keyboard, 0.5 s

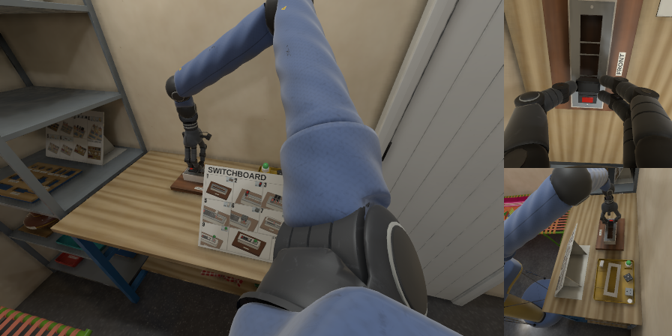R -255 527 769, 3 100 1, -26 2 -97, 38, tips 0 -31 176, 15 29 178, -15 29 178. Head -58 36. Camera 647, 0 59 81, 100 0 0

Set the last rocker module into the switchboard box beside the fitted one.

> a1 f1 x15
